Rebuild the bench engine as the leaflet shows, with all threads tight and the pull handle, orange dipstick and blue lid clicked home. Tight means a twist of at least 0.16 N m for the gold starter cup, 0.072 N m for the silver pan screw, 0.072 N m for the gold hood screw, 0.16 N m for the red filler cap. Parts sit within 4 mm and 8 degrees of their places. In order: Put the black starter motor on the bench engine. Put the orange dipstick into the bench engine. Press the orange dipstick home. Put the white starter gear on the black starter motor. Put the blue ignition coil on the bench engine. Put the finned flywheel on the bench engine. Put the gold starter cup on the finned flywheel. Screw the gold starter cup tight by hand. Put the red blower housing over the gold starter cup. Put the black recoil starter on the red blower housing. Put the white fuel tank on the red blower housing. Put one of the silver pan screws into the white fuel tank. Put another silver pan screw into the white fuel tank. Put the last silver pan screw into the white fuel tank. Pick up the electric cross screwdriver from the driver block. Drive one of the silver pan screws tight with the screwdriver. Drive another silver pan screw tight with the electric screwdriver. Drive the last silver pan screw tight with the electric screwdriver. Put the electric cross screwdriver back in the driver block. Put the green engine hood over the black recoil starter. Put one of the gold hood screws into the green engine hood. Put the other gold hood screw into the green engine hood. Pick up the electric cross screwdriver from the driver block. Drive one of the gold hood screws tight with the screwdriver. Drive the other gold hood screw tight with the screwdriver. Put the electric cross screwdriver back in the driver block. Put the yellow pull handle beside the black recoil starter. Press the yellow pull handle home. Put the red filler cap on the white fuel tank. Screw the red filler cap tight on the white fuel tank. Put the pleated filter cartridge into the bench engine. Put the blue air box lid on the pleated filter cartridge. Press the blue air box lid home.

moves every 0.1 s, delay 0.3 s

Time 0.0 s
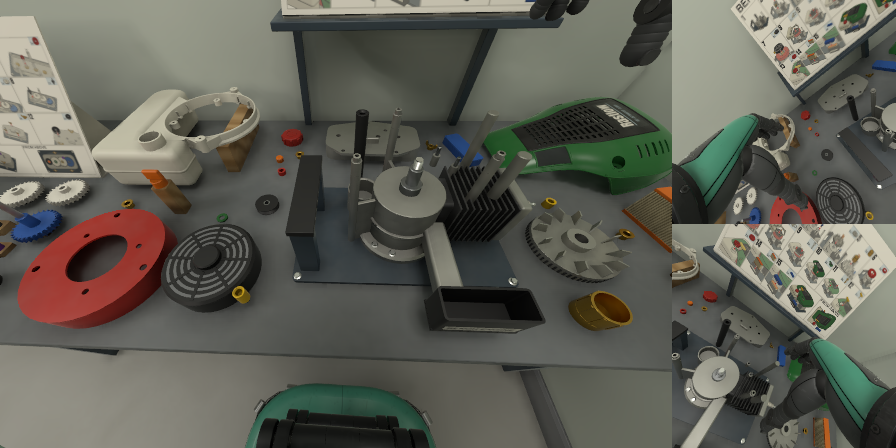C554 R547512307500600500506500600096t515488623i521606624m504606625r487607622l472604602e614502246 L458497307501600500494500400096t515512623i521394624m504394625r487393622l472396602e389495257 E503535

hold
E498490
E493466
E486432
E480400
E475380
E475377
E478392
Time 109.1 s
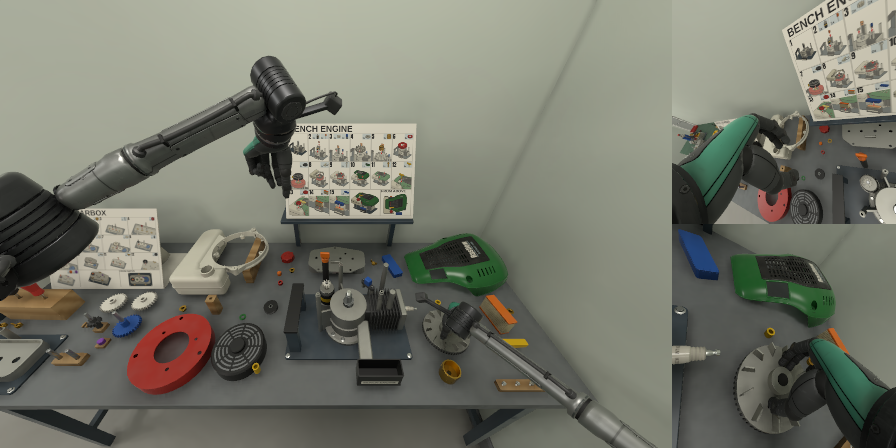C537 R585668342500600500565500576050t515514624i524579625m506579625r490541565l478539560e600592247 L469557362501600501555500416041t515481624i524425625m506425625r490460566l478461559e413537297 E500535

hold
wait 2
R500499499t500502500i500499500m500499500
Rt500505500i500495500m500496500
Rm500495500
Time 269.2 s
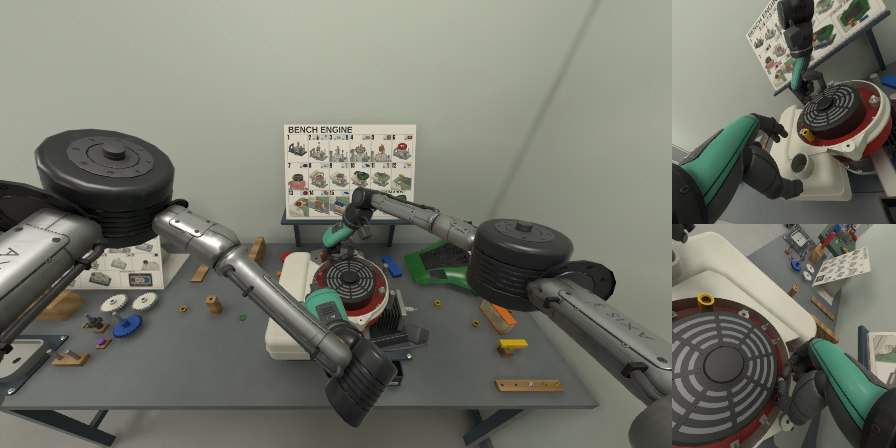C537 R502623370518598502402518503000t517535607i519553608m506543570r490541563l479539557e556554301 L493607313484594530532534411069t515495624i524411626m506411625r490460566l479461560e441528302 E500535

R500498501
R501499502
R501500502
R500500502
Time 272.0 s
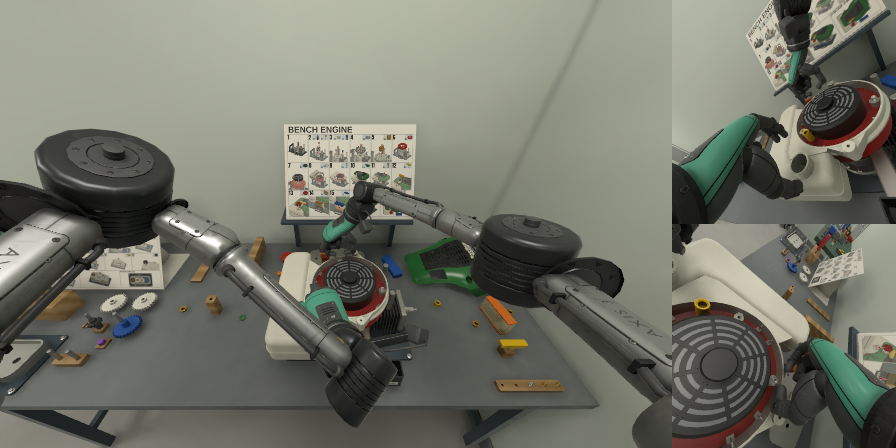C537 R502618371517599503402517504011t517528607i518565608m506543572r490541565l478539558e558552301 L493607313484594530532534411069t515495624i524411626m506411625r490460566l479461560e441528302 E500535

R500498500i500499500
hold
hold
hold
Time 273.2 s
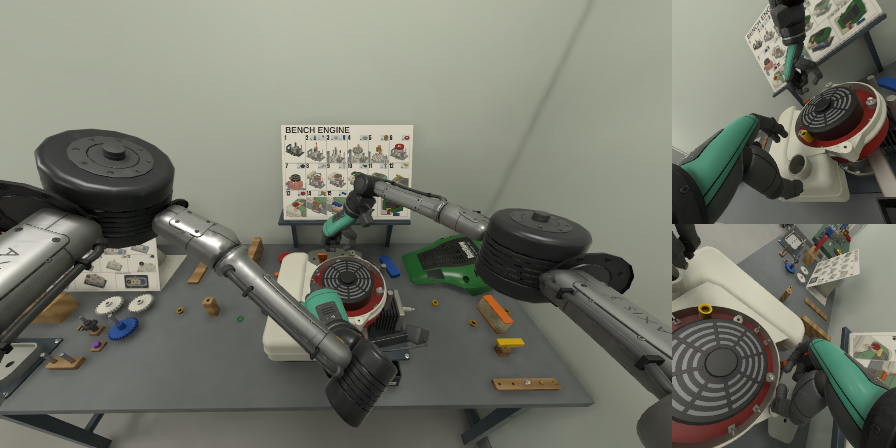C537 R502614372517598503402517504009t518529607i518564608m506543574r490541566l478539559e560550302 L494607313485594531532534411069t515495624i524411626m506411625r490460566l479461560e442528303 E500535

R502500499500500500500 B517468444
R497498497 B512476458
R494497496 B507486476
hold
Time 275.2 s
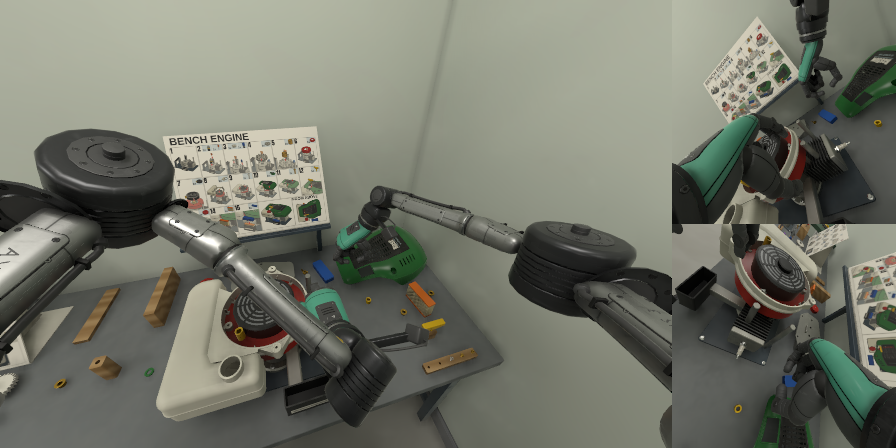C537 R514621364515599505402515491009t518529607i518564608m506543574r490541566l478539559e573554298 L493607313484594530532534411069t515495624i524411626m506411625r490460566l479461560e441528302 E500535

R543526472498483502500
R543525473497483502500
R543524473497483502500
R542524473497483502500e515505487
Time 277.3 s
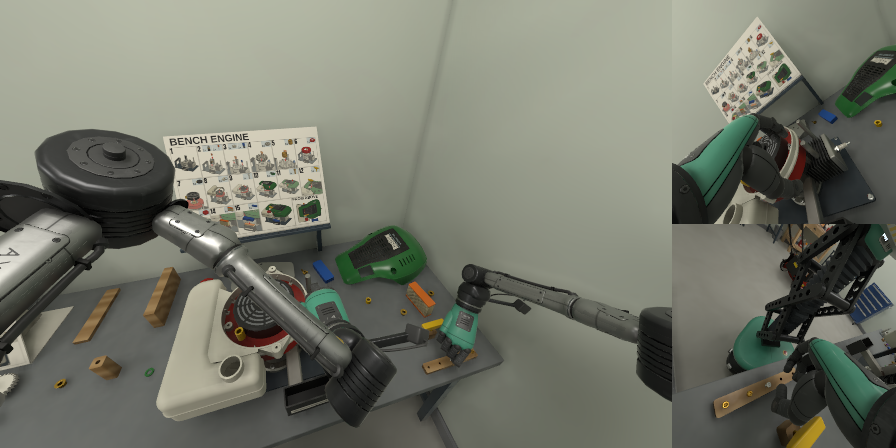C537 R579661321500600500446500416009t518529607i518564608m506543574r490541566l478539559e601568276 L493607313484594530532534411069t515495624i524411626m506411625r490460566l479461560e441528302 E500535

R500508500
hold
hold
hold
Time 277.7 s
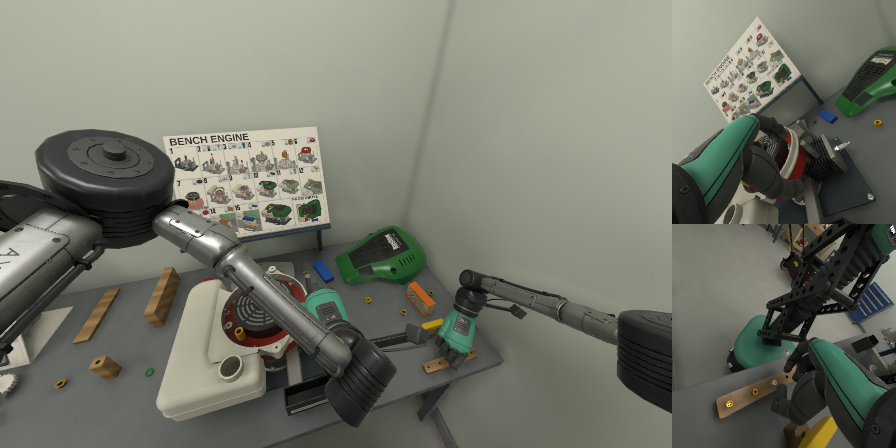C537 R579666321500600500445500416009t518529607i518564608m506543574r490541566l478539559e598571277 L493607313484594530532534411069t515495624i524411626m506411625r490460566l479461560e441528302 E500535

R500501500
R500503500
R500505500
R500505500
R500505500
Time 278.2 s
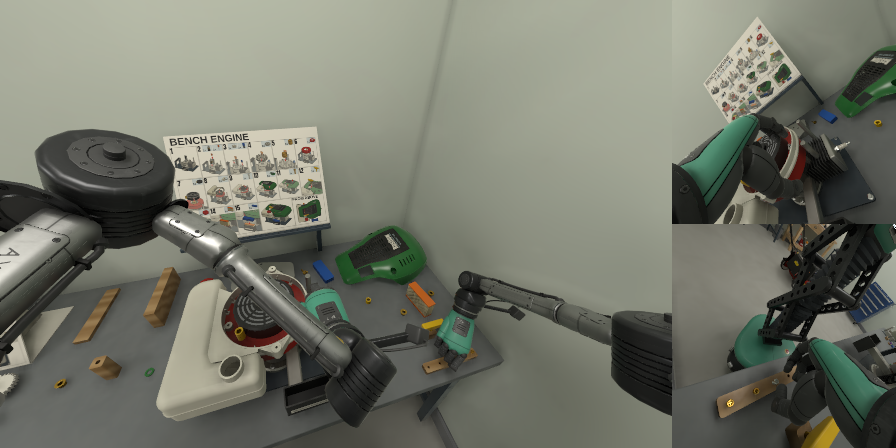C537 R579667321500600500445500416009t518529607i518564608m506543574r490541566l478539559e597571278 L493607313484594530532534411069t515495624i524411626m506411625r490460566l479461560e441528303 E500535

R500505500
R500505500
R500505500
R500505500
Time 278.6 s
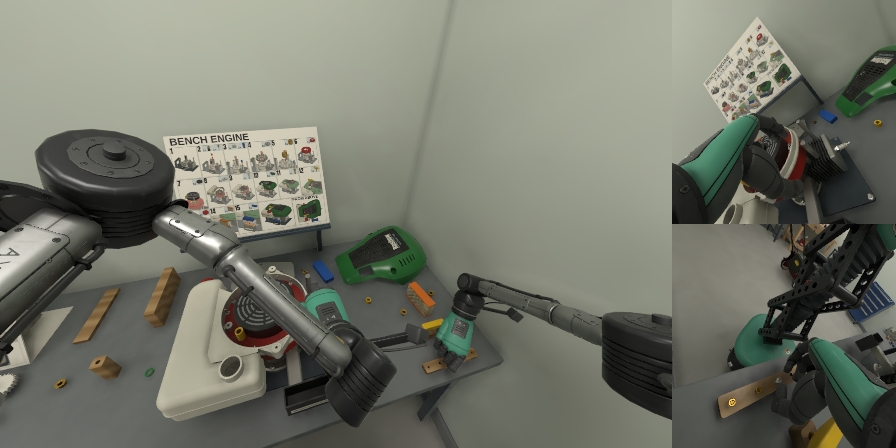C537 R579670321500600500445500416009t518529607i518564608m506543574r490541566l478539559e595573278 L493607313484594530532534411069t515495624i524411626m506411625r490460566l479461560e441528302 E500535

R500504500
R500503500
R500503500
R500503500
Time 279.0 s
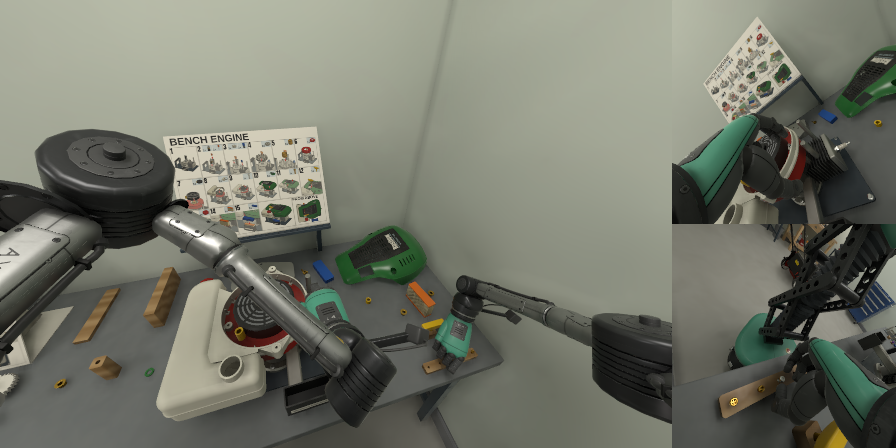C537 R579672321500600500445500416009t518529607i518564608m506543574r490541566l478539559e594574278 L493607313484594530532534411069t515495624i524411626m506411625r490460566l479461560e441528302 E500535

R500503500
R499503499
R500503499
R500499500
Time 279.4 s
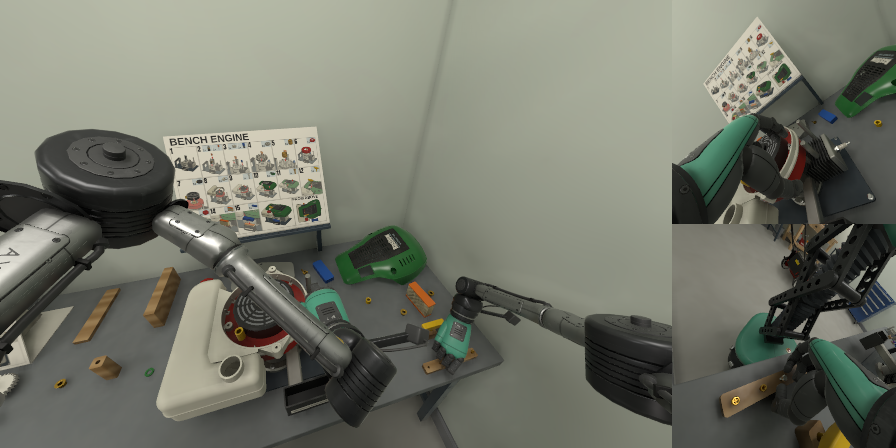C537 R579673321500600500445500416009t518529607i518564608m506543574r490541566l478539559e592575279 L493607313484594530532534411069t515495624i524411626m506411625r490460566l479461560e441528302 E500535

hold
hold
hold
hold
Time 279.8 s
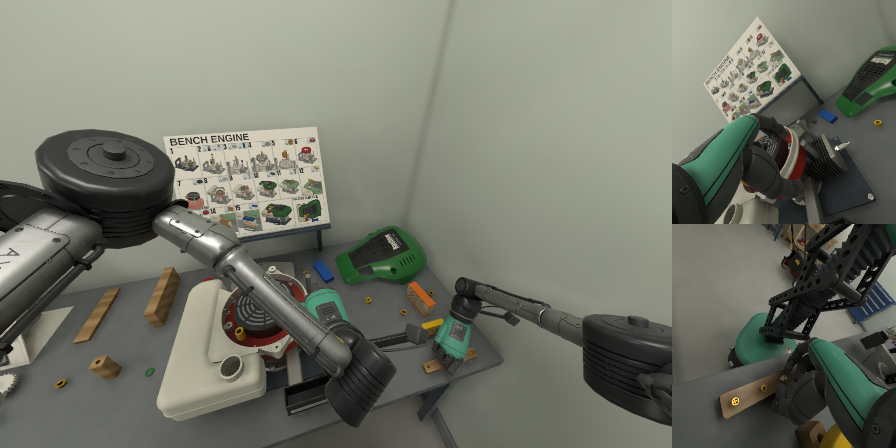C537 R579674321500600500445500416009t517529607i518564608m506543574r490541566l478539559e592576279 L494607313484594530532534411069t515495624i524411626m506411625r490460566l479461560e441528303 E500535

hold
R500499499501500498500
R500498499503500497500
R500497499504500496500
R500497499504500496500
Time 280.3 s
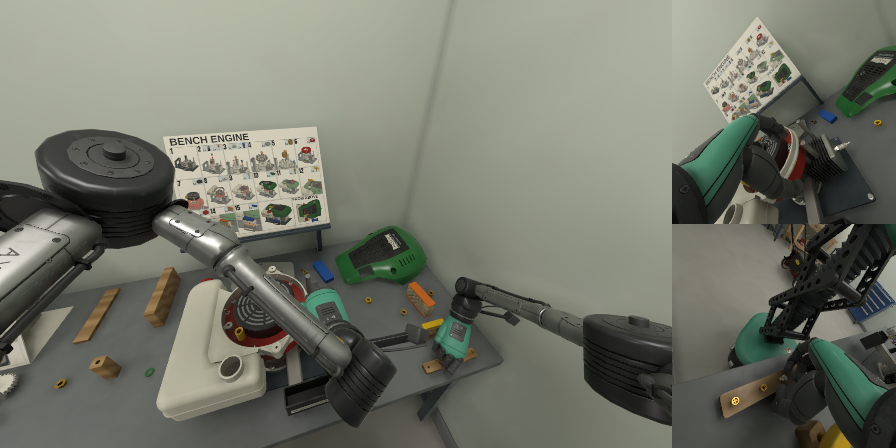C537 R579674321500600500445500416009t517529607i518564608m506543574r490541566l478539559e592576279 L493607313484594530532534411069t515495624i524411626m506411625r490460566l479461560e441528302 E500535

R499497499503501497500
R499498499502501498500
R499498499501500499500
R500499500
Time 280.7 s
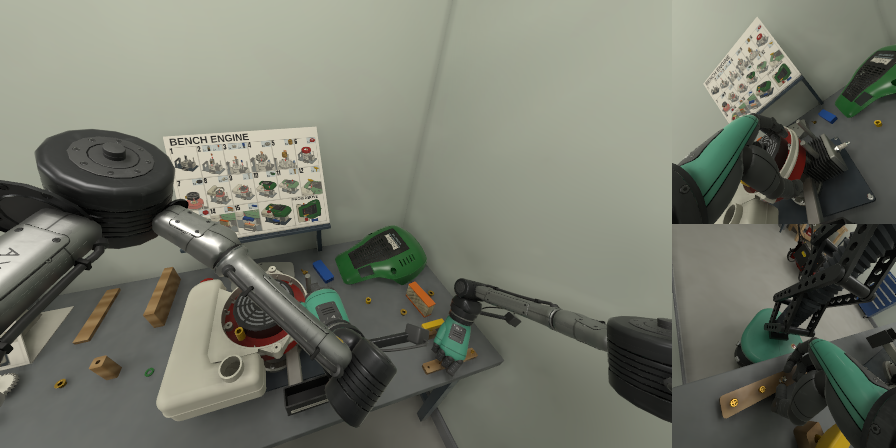C537 R579673321506600505446508416009t517529607i518564608m506543574r490541566l478539559e596573277 L493607313484594530532534411069t515495624i524411626m506411625r490460566l479461560e441528302 E500535

hold
Rt500503500i500497500
Rt500505500i500495500
hold
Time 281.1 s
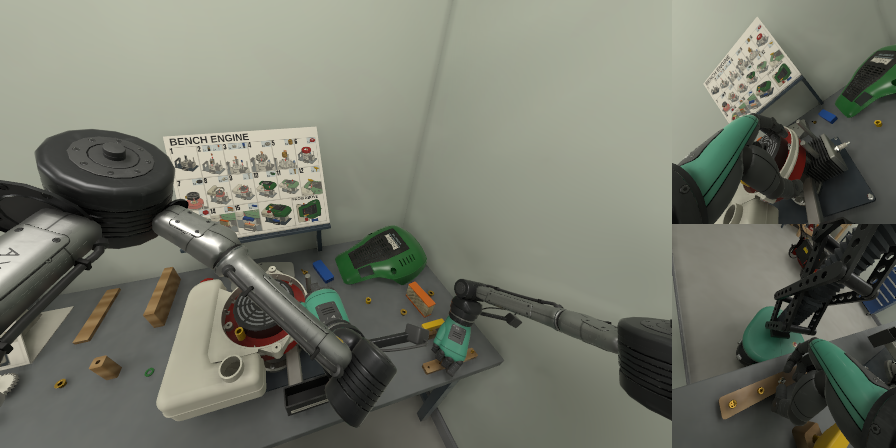C537 R579672321507599507445510417009t517529607i518564608m506543574r490541566l478539559e598572276 L493607313484594530532534411069t515495624i524411626m506411625r490460566l479461560e441528302 E500535

Ri501495500
Rt500502500i501495500
Ri501495500
Rt500502500i500495500
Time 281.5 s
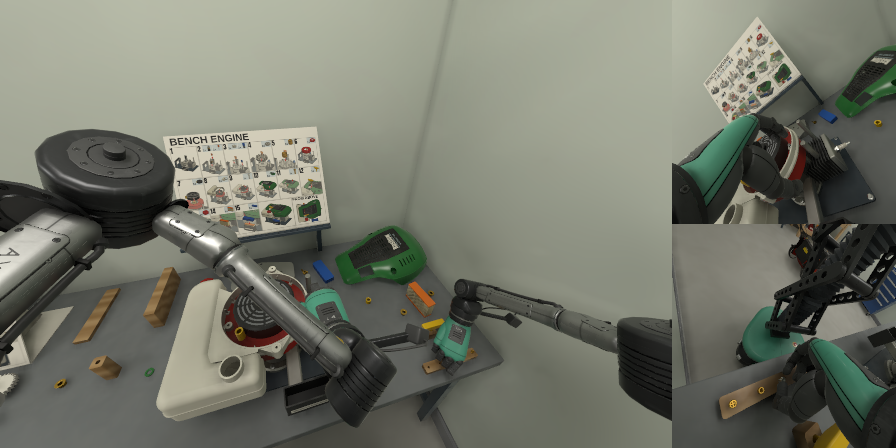C537 R579672321507600507445510417003t518534607i518560608m506543574r490541566l478539559e598572276 L493607313484594530532534411069t515495624i524411626m506411625r490460566l479461560e441528302 E500535

Rt500499499i500499499
Rt500500499i500499499m500500499r500500498l501500499
Rt500502499i500498499m500500498l501500498
Rm500500497r500500497
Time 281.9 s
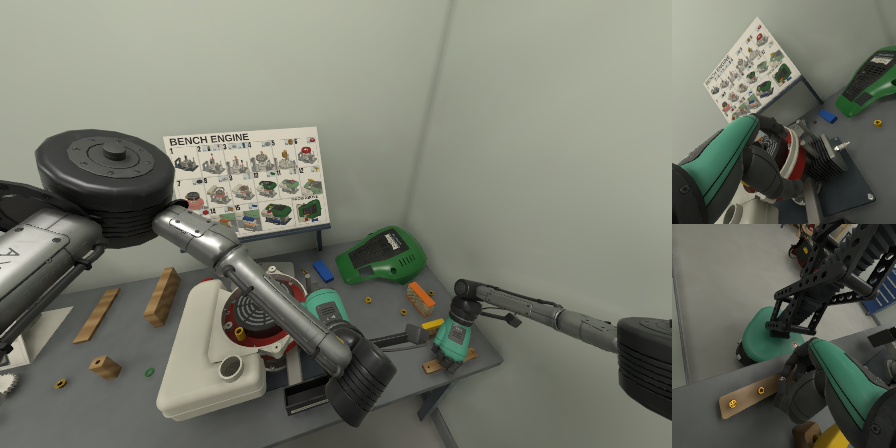C537 R579672321507600507445510417000t517535607i519555609m506543574r490541566l478539559e598572276 L493607313484594530532534411069t515495624i524411626m506411625r490460566l479461560e441528302 E500535

hold
hold
R500497500l500500499 L500496500
R500494500 L500493500
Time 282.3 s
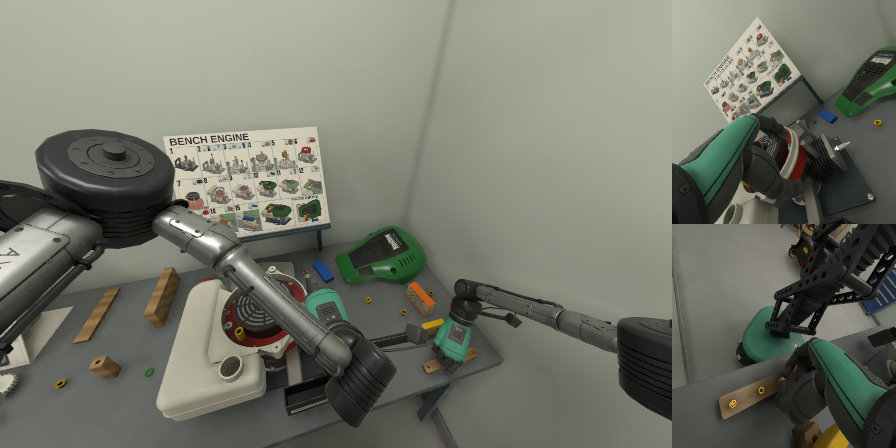C537 R579672321507600507445510417000t517535606i519554608m506543571r490541564l479539557e598572276 L493607313484594530532534411069t515495624i524411626m506411625r490460566l479461560e441528302 E500535

R500492500 L500491500
R500491499t500502499i500498499 L500491500
R500489499 L500491500
R499487500 L500491500
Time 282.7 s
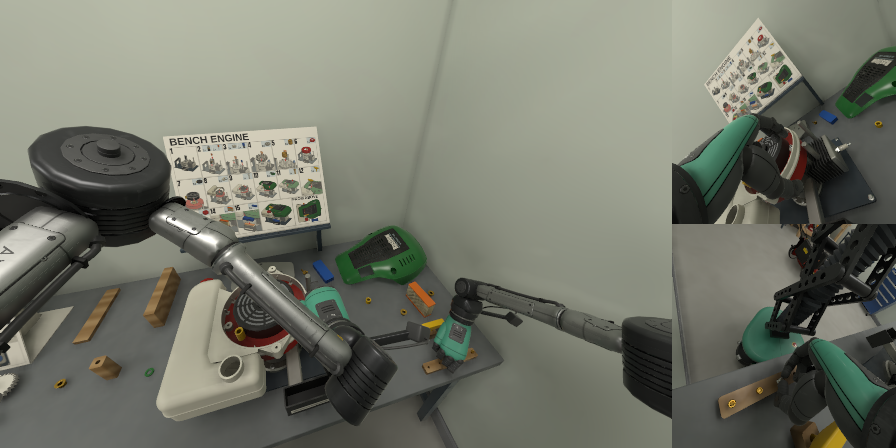C537 R579671321507600507445510417000t517535607i519554608m507543571r490541563l479539556e599572276 L493606313484594530532534411069t515495624i524411626m506411625r490460566l479461560e440528302 E500535

R499484501 L500488500
R498480501 L500485500
R490470504 L500484500
R481462507 L499484500
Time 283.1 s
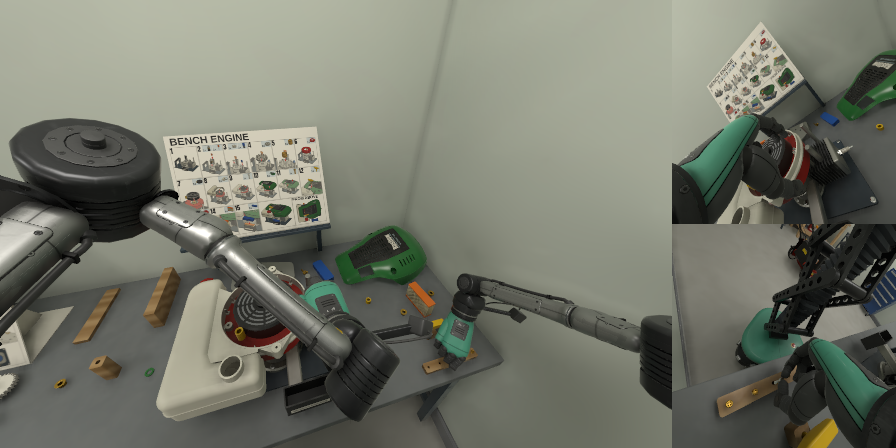C537 R579666321507599507445510417000t517535607i519554608m507543571r490540563l479539556e602569274 L494602313484594530532534411069t515495624i524411626m506411625r490460566l479461560e439526302 E500535

R474459511499497501500e500484509 L499483500e496489497
R470461513498494501500 L499484500e496488497
R467464515498493501500 L500485500
R466466515498493501500 L500486500
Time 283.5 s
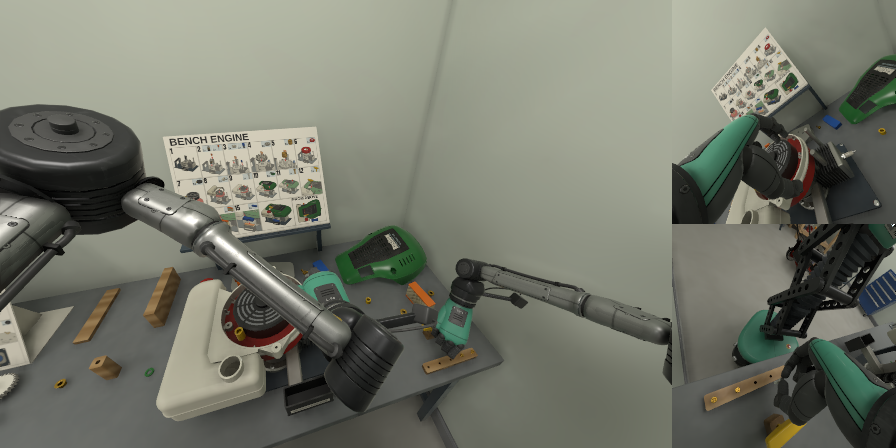C537 R575654322507599507445510417000t517535607i519554608m507543571r490540563l479539556e605564274 L493596313485594530532534411069t515495624i524411626m506411625r490460566l479461560e437523301 E500535

R466466515498492502500 L500486500e497490497
R466466515498492502500 L500486500e500485495
R465467516498492501500 L500486500e500483494
R465467516498493501500 L500486500e500485494
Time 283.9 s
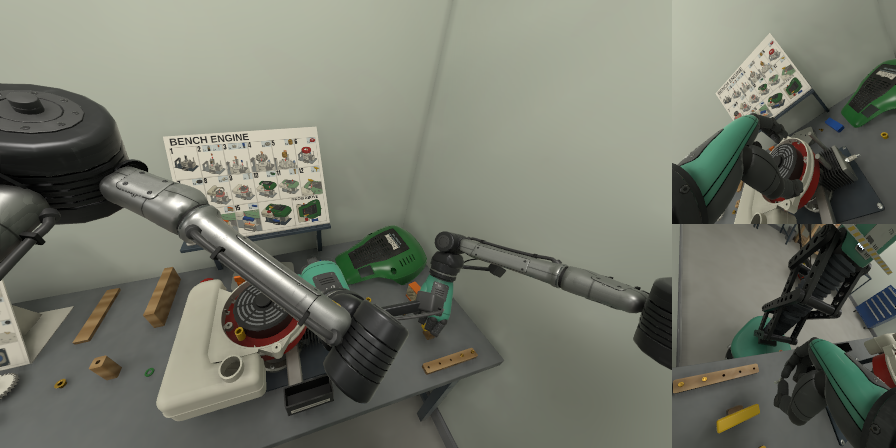C537 R560637329505600505455507411000t517535607i519554608m507543571r490540563l479539556e601560280 L493589313485594530532534411069t515495624i524411626m506411625r490460566l479461560e435519300 E500535

R465467516498493501500 L500489500e499490496
R466466516498493501500 L500493500e499494498
R468468514498493501500 L500496500e500494498
R471470513499493501500 L500495500e501491496
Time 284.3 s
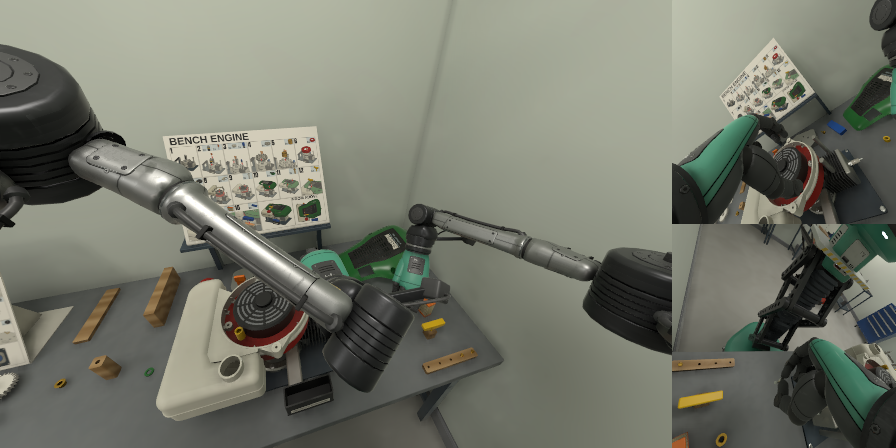C537 R545623336502600503465503406000t517535607i519554608m507543571r490540563l479539556e591557289 L493583313484594531532534411069t515495624i524411626m506411625r490460566l479461560e435512298 E500535

R479478509499495501500 L500495499e502489495
R487486506499497500500 L500495499e501491496
R495493503 Le501493497
hold
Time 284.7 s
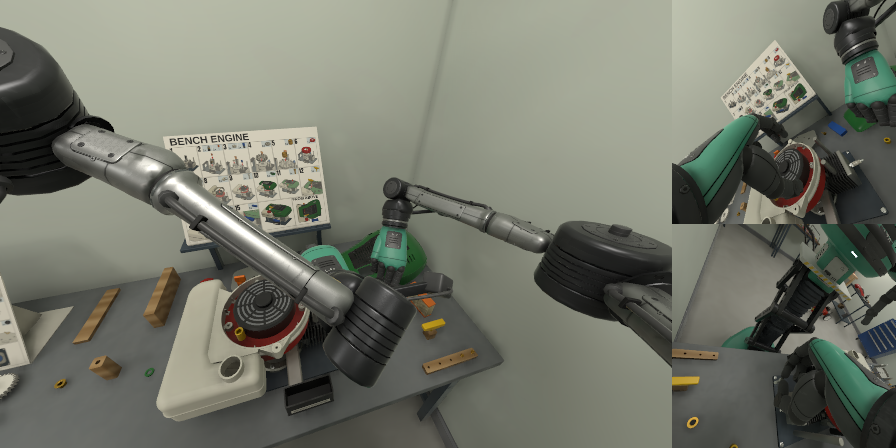C537 R532610341500600500475500403000t517535607i519554608m507543571r490540563l479539556e578552296 L494581313485594530531534411069t515495624i524411626m506411625r490460566l479461560e435509297 E500535

hold
R500500500
B500500501
B500503508
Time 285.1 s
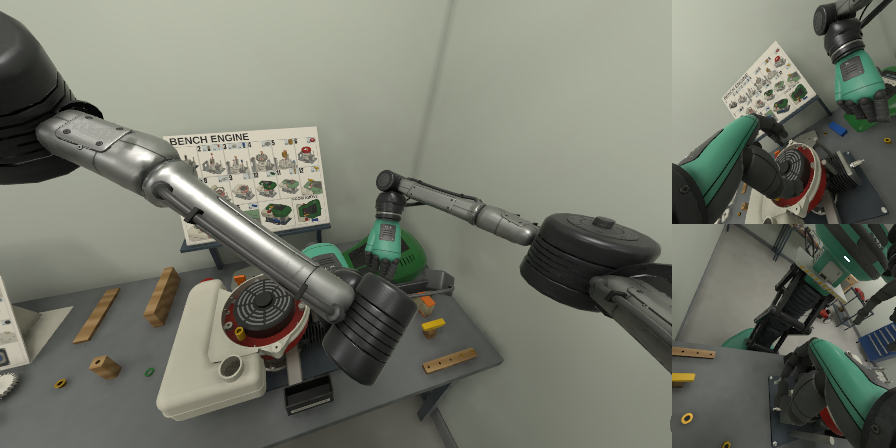C537 R530607342501600499476500403000t517535607i519554608m507543571r490540563l479539556e574550298 L493580313484594530531534411069t515495624i524411626m506411625r490460566l479461560e435506295 E500535

B500507520
B500513535
B500517549
B499521560
B499524568
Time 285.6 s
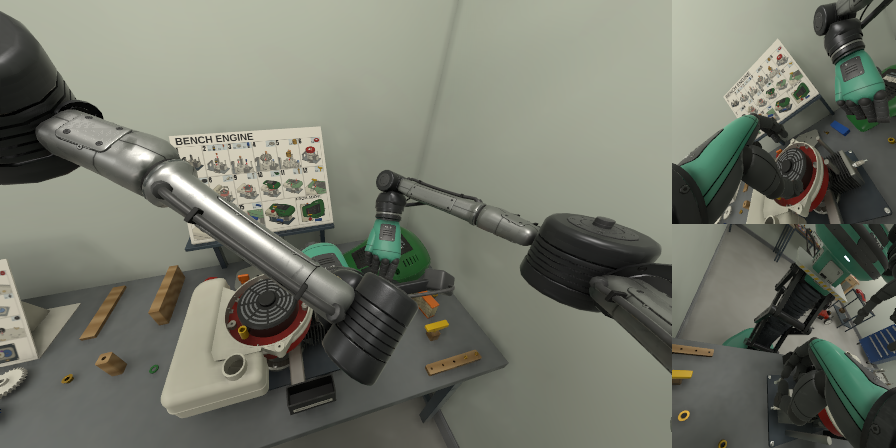C537 R529607343500600500476500403000t517535607i519554608m507543571r490540563l479539556e573550298 L493580313484594530531534411069t515495624i524411626m506411625r490460566l479461560e434506295 E500535

B499526572
B498526574
B498525573
B499524568
